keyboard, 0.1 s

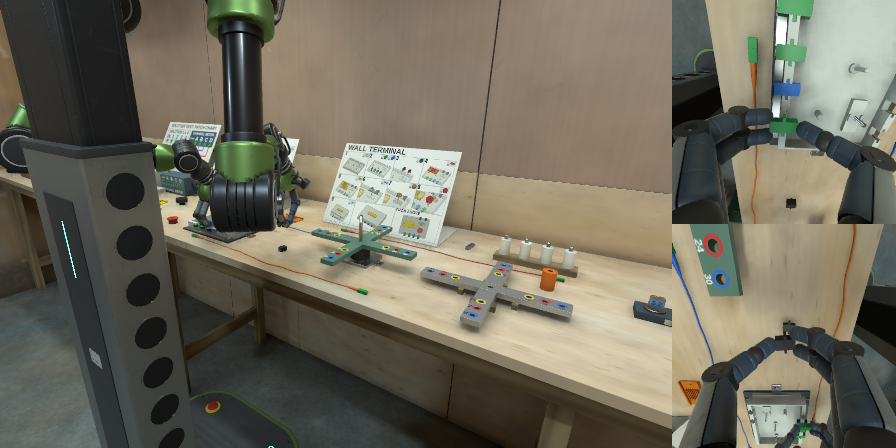R -138 319 983, 1 100 0, -50 1 -87, 15, tips 0 -17 145, 12 15 146, -12 17 147. L -370 369 1088, 2 100 3, 58 -3 82, 22, tips 0 21 129, 12 -19 130, -12 -18 130. Base. Camera 412, 0 32 95, 100 0 0

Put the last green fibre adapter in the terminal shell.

R> x15 L> x4
